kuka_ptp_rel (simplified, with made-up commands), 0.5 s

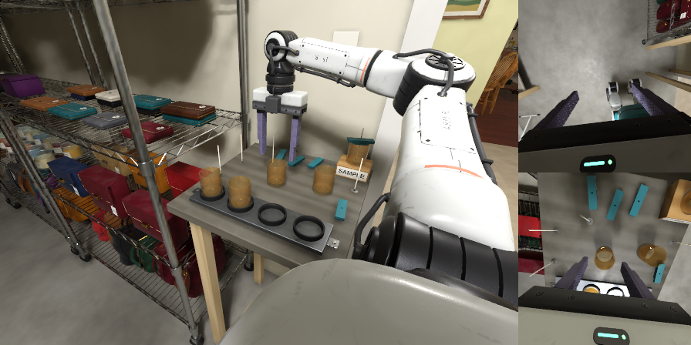R joints 4 107 2 79 -74 99 -99, 351 -608 100, 0 0 -100, -100 1 0, 80. L joints 160 23 -132 75 149 -106 36, 396 192 329, 0 0 -100, 0 -100 0, 128. Torso joints 214. Base. Head -61 31. Camera 114 -79 386, 42 -75 -52, -87 -49 0

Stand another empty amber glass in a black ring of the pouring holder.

R: PTP_REL {A1 6.73, A2 -5.01, A3 -8.32, A4 3.17, A5 -4.28, A6 -3.20, A7 1.73}
R: GRIP(62.2)
